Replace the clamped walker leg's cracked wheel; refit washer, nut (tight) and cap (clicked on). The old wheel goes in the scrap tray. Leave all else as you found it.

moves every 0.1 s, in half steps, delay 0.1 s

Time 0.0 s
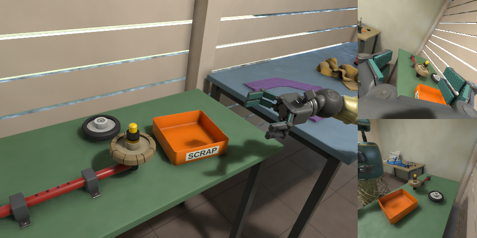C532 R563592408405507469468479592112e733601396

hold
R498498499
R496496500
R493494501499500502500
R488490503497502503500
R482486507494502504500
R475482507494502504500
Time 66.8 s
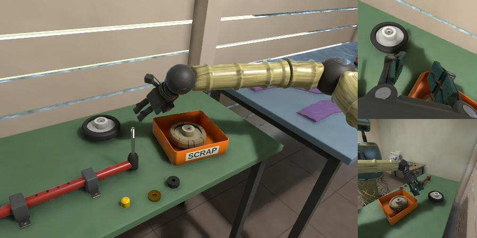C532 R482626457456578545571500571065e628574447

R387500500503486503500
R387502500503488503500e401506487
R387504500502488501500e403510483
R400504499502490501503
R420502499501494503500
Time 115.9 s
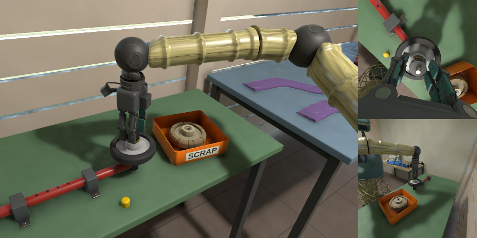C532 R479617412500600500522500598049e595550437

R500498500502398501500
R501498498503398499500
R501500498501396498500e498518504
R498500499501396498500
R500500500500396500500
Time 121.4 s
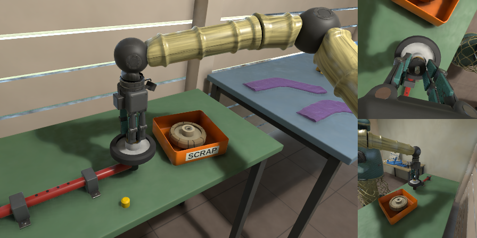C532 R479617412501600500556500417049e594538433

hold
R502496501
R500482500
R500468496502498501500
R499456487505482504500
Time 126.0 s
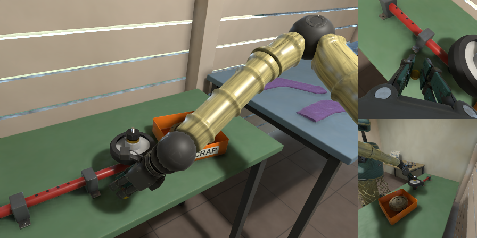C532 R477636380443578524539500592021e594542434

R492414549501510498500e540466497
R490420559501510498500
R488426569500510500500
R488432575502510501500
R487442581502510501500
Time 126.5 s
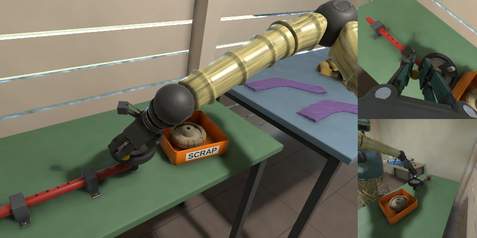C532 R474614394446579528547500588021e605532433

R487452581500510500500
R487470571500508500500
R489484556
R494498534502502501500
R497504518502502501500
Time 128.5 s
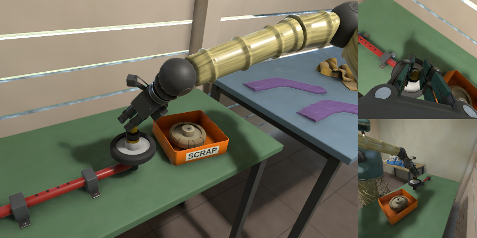C532 R477608414448578533553500585021e615533435

R500512500
R500520500
R498528499
R498536499
R500536500
hold
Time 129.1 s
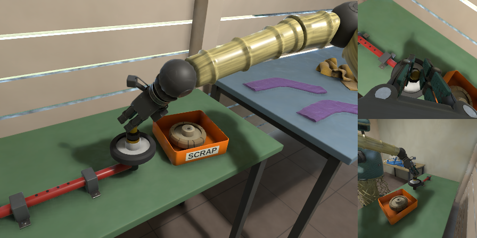C532 R477608414447578534554500584021e615533435

hold
R500524500
R500514500e498510504
R500504500
R500496500
R500494500
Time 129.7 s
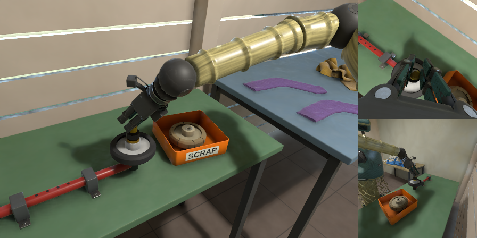C532 R477608414448578533553500585021e615534436

hold
hold
R501494498500500500518
hold
hold
hold
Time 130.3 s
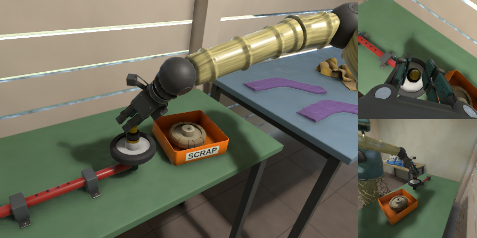C532 R477608414448579533553500585040e616534436

R498496499
R500484500
R503468497500500500504
R507452494
R515440489502500501518
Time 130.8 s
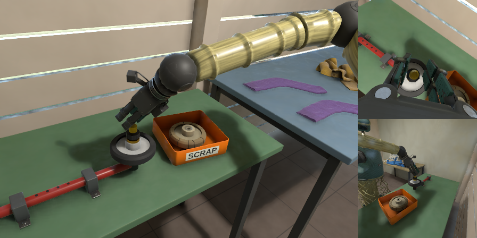C532 R477604414448579533553500585044e616532435

R527434481
R531438478500500500516
R527450481
R519466486501500498503
R512478492
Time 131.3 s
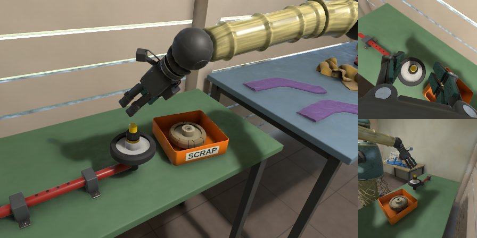C532 R484589409447578533553500585071e624527433

R507488494
hold
hold
hold
hold
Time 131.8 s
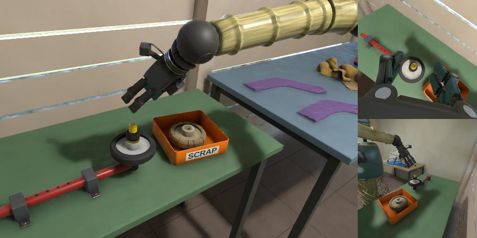C532 R485585408448578533553500585075e626525432

hold
hold
hold
hold
hold
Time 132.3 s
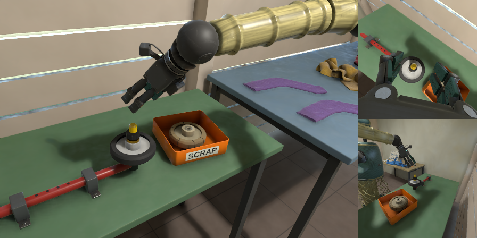C532 R485586408448578533553500585075e626525432

hold
hold
hold
hold
hold
hold
hold
hold
hold
R500498500
done
